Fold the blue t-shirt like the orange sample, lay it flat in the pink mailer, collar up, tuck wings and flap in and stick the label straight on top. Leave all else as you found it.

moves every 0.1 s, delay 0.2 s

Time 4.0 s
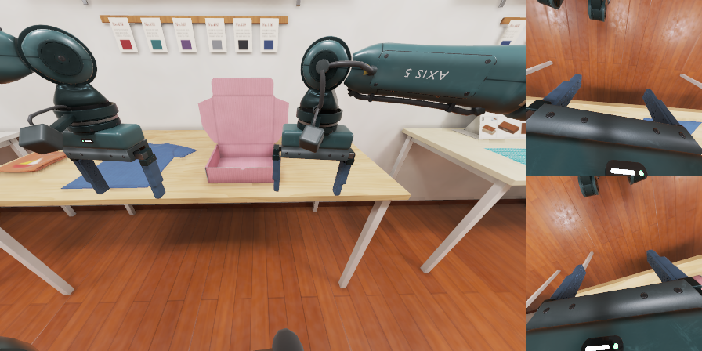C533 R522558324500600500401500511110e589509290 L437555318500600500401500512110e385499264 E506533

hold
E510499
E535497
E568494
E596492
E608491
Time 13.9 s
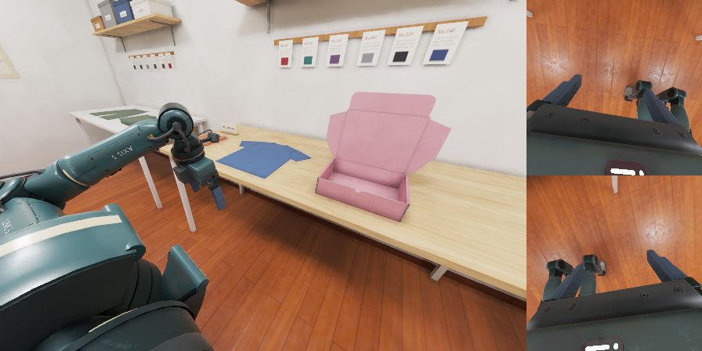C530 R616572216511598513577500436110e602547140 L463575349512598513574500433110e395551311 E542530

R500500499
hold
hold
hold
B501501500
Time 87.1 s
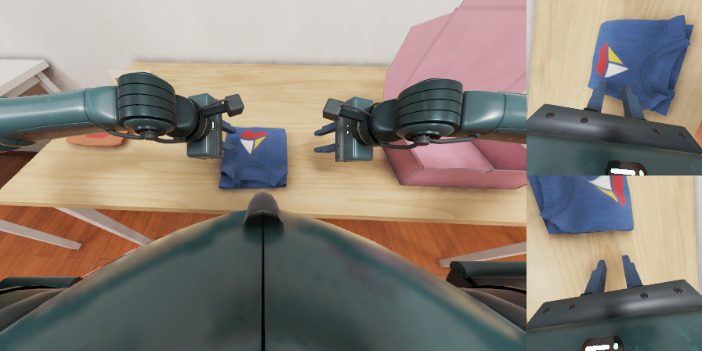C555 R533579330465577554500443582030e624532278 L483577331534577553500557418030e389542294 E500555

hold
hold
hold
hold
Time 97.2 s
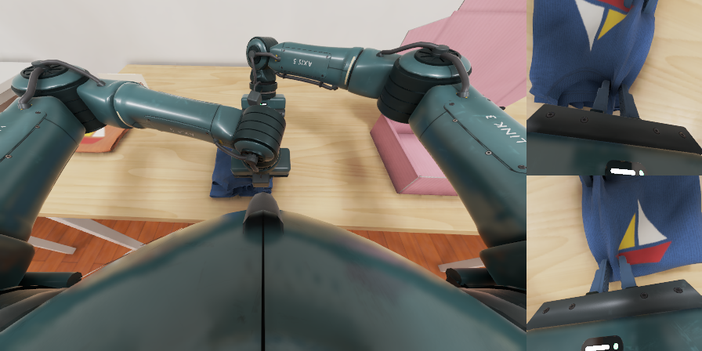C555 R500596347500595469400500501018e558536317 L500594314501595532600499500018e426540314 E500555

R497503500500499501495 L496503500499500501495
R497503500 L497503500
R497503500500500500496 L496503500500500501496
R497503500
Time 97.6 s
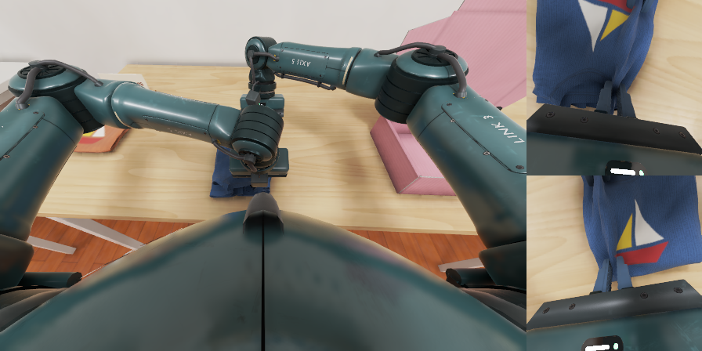C555 R499596347500595469400500500011e557536317 L499594314501595531600499500011e425540314 E500555

R497503500 L496503500
hold
L498503500499500500497
hold
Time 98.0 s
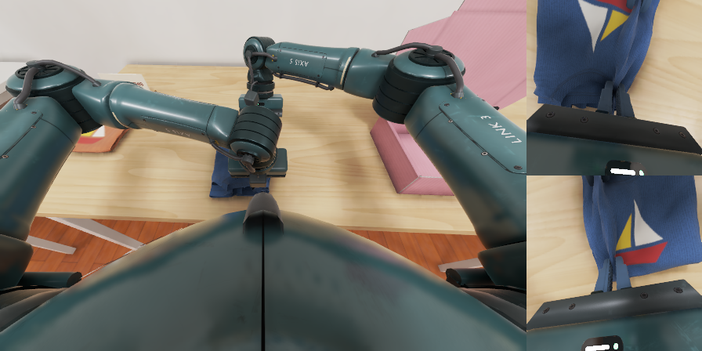C555 R498596347501595469400501500008e556536317 L498594314501595532600500500009e424540314 E500555

hold
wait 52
R499500500 L498501500
R499497500 L498498500
R498494500 L498493500
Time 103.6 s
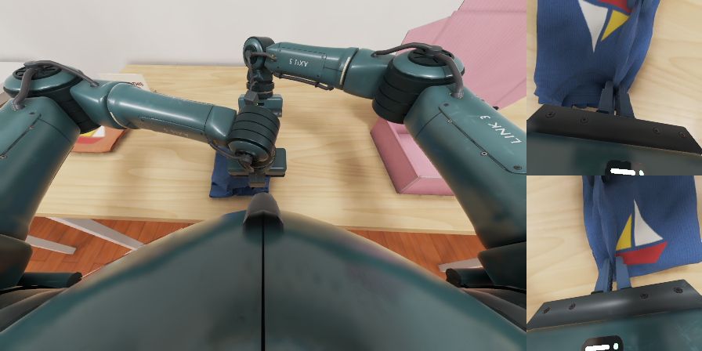C555 R498596347501595469400501500008e556536317 L498594315501595532600499499008e424540314 E500555

R498490500 L498489500
R498487500 L498488500
R499487500 L499488499
R499487500 L499487500
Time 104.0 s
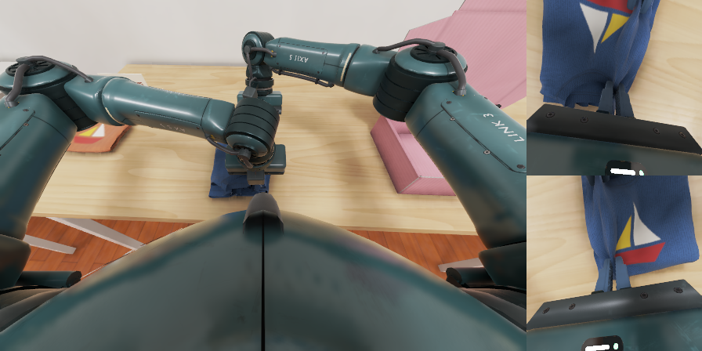C555 R498593347500595469400500500007e556535316 L497591314501595531600500499007e423538314 E500555

R499487500e498490500 L499487500
R498487500 L498487500
R499489500 L498488500
R499491500 L499491500
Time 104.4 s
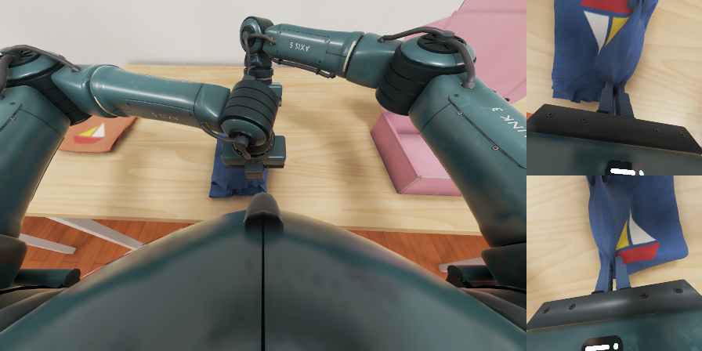C555 R497588347500595469400500500007e556532316 L497586314500595531600500499007e423535314 E500555

R499493500 L500493500
hold
hold
R500500500
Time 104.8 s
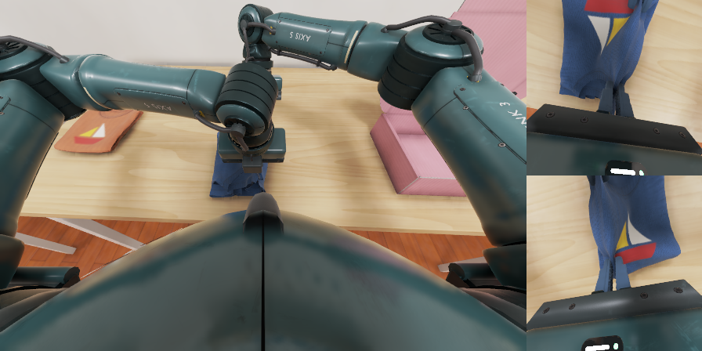C555 R497584347500595469400500500007e555530316 L496582314500595531600500499007e422533313 E500555

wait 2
R500503500 L500503500
R501506500 L500506500
R501509500 L501509500
R501511500 L502511500
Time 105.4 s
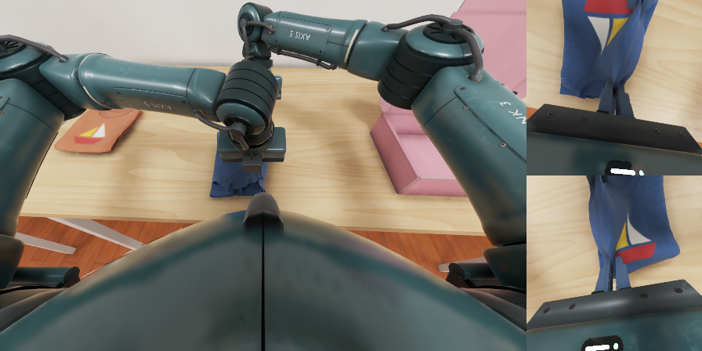C555 R497584347500595469400500500007e555530316 L496582314500595531600500499007e422533313 E500555

R502513500 L502512500
R502513500 L501513500
R501513500 L501513500
R501512501 L501512500
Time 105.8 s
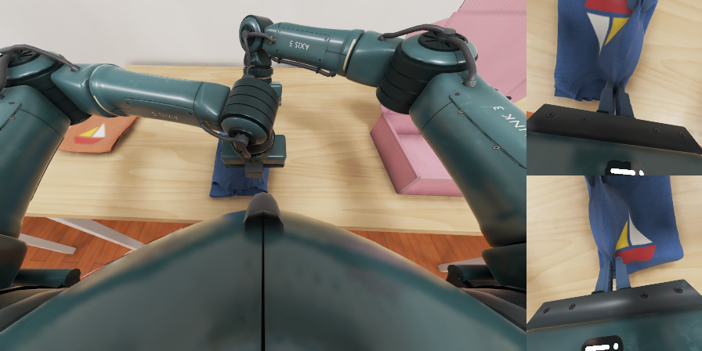C555 R497589347500595469400500500007e556532316 L497587314500595531600500499007e423536314 E500555

R502512501 L501512500
R502512500 L501512500
R501510500 L501510500
R501508500500500500506 L501508500500500500506
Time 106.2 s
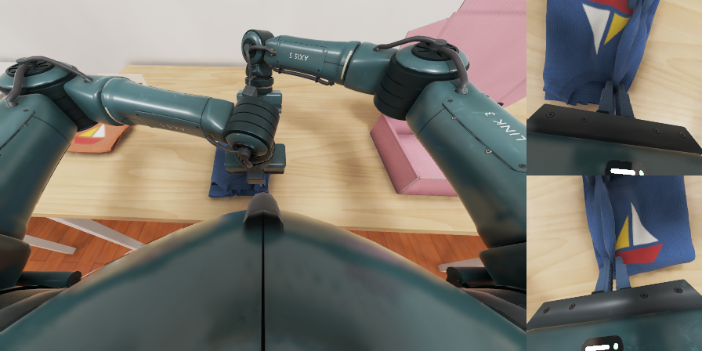C555 R498594347500595469400500500007e556535316 L497592314500595531600500500007e423539314 E500555

R503505500 L503505499
R506503500500500500510 L505503499499500501509
R506503500 L505503500
R504503500500500500506 L504503500500500500506
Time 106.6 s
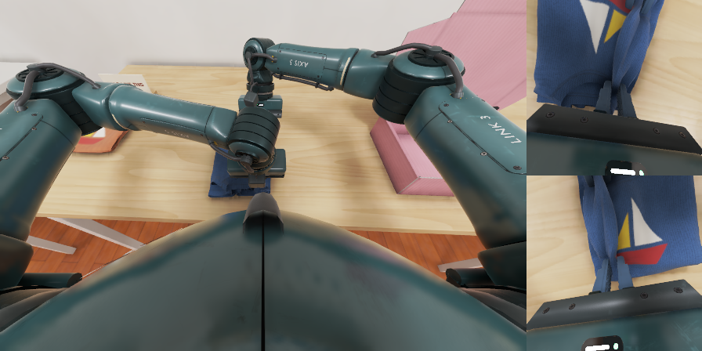C555 R498597347500595469400500500013e557536317 L498595314501595532600499500013e424541314 E500555

R504503501 L503503500
R504503501500500500506 L503503500499500500505
R505503500 L504503500
R505503500500500499506 L504503500500500500506
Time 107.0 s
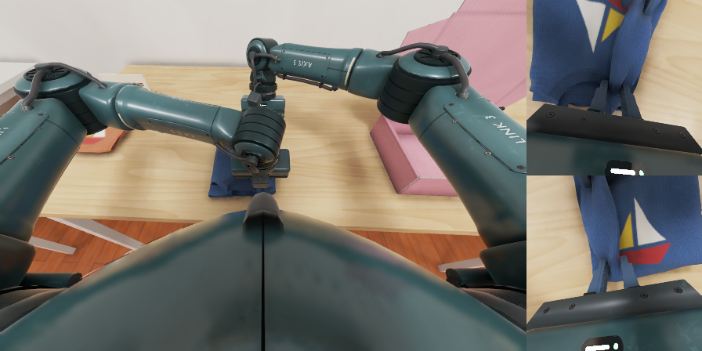C555 R500597347500595469400500500023e559536317 L500595314500595532600500500024e426541314 E500555

R504503501 L503503500
R504503500500500500506 L503503500499500501506
R504503500 L503503500
R504502500500500500506 L504503500500500500506
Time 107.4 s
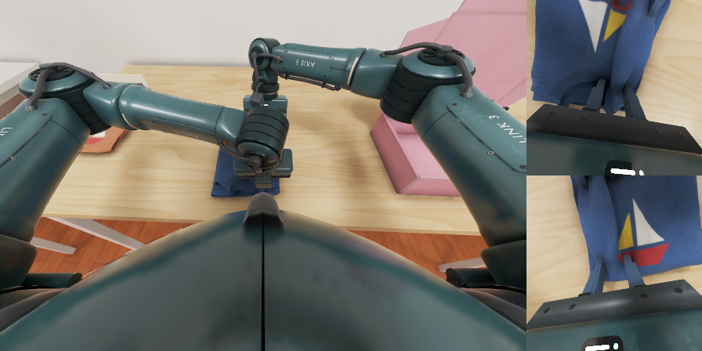C555 R501597347500595469400500500034e560536317 L501595314501595532600499500033e427541315 E500555

R504503500 L503503500
R504503501500500500505 L503503500499501500506
hold
hold
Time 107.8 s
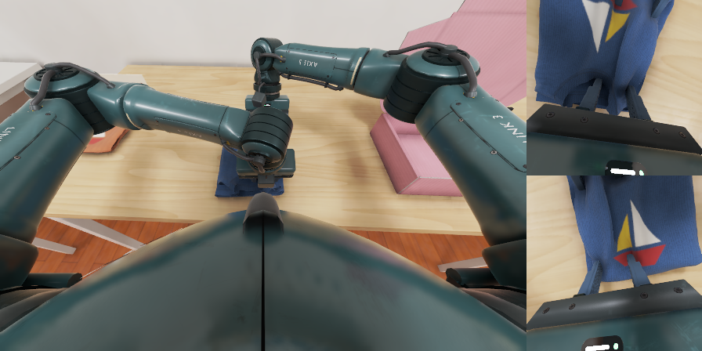C555 R503597347500595469400500500045e561536317 L502595314500595532600499500044e429541315 E500555

L501503500500500501500
R502502500
R502500500 L500500500
R501496500 L500497500
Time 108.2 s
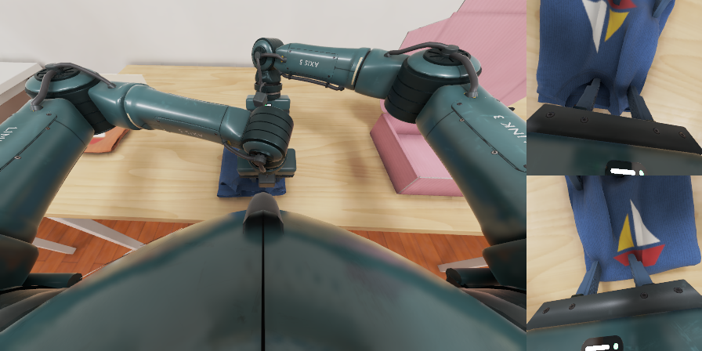C555 R503597347500595469400500500049e561536317 L503595315501595531600499500050e429541315 E500555

R500491500 L500491500e500490501
R500486500e499491501 L500486500e501487502
R500482500 L500483500e500490501
R499482500 L500482500
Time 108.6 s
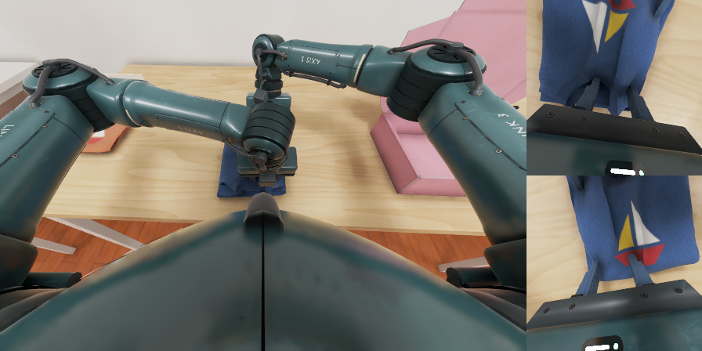C555 R503594347500595469400500500050e562535316 L503592314500595531600500500050e429538315 E500555

R500487500 L500486500
R500490500 L500490500
R500495500 L500495500
hold
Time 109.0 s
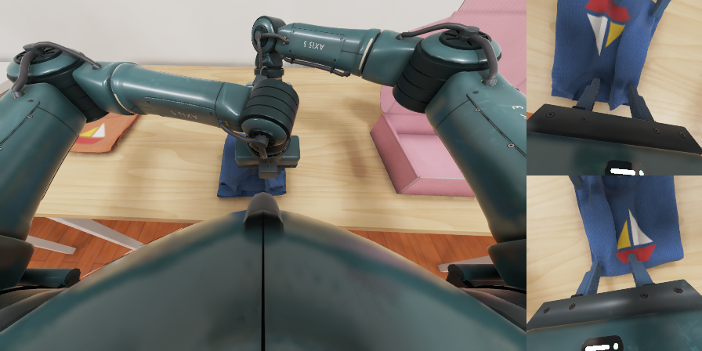C555 R503588347500595469400500500050e562531316 L503586314500595531600500500050e429535315 E500555

R500500500
L500500500
R500500500500500500503 L501500500500500500503
R502500500 L502500500
R504500500500500501503 L504500500500500501504
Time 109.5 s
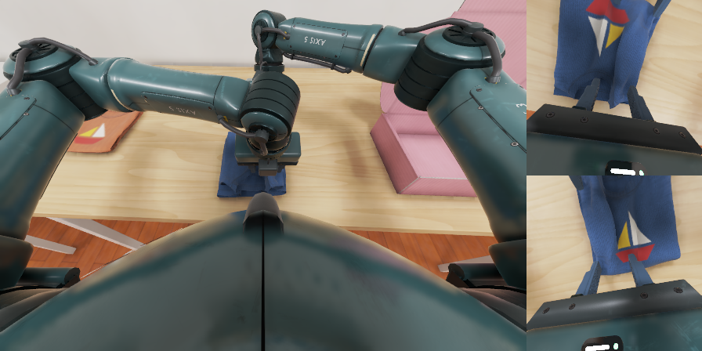C555 R503586347500595469400500500050e562530316 L503584314500595531600500500050e429534315 E500555

R507500500500500503500 L507501500500500502500
R509500500500500504506 L509501500500500503504
R509500500500500504500 L509502501500500504500
R507500500500500504503 L508502501500500504505
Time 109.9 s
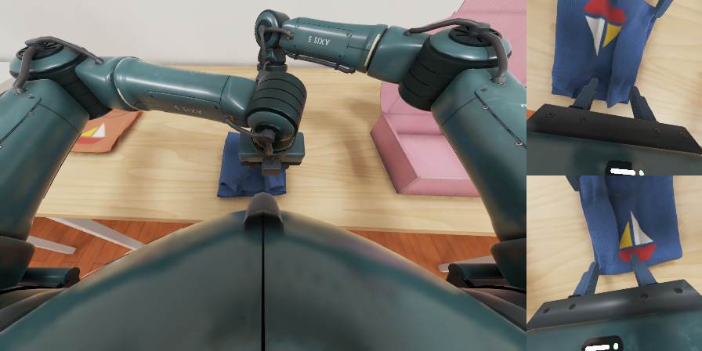C555 R505586347498595469400498500056e565530316 L505585314499595531600502500056e432534315 E500555

R505500500500500503500 L506503500500500504500e512494501
R503502500500500503500 L504504500500500503500e511493500
R500506499 L502506500e504494500
R500510500 L500508500e503494499
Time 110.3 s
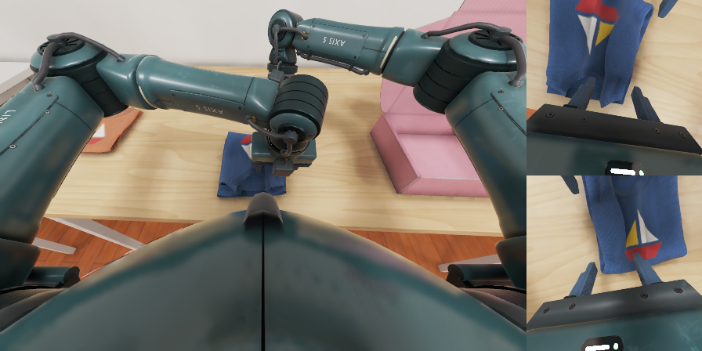C555 R508586347493595470400492500065e570531315 L508585314493595531600508500065e439533316 E500555

R500513500 L499510500
R500514500 L500512500
R500514500 L500512500
R500513501 L500511500
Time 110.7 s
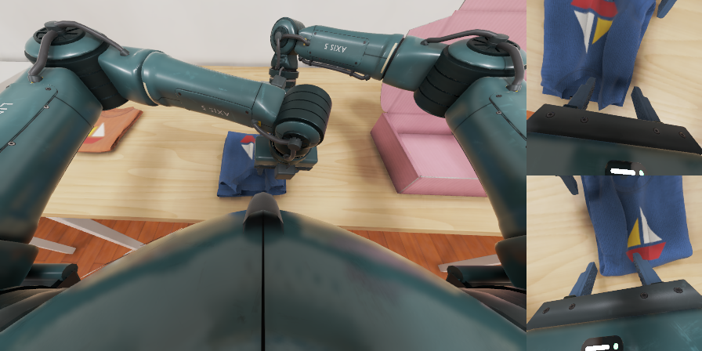C555 R508589347491595469400491500065e571533315 L508588315492595531600509500065e440530316 E500555

R500511501 L500511500
R500509500 L500510500
R500508500 L500507500
R500506500 L500504500
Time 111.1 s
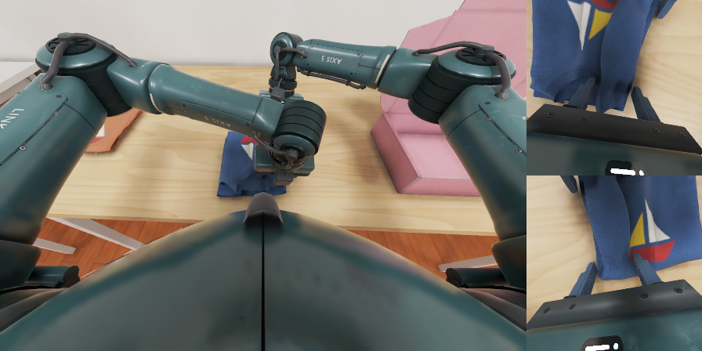C555 R508595347491595469400491500065e571536315 L508594314492595531600509500065e440533316 E500555

L500502500
L500502500
hold
hold
hold
